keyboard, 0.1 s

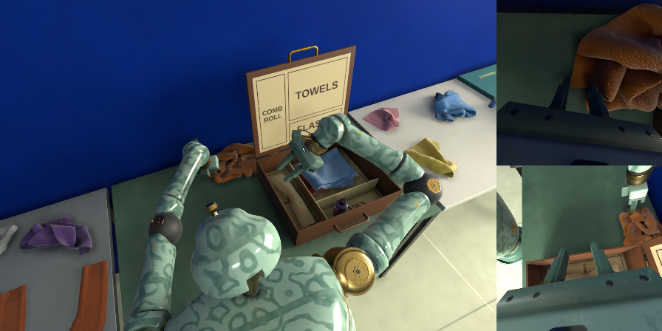R 83 704 579, -66 74 -15, -37 -14 92, 40. L -201 896 749, 5 93 36, 99 -9 8, 31. Base. Camera 924, -3 75 66, 100 5 0

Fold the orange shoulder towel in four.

L> f2
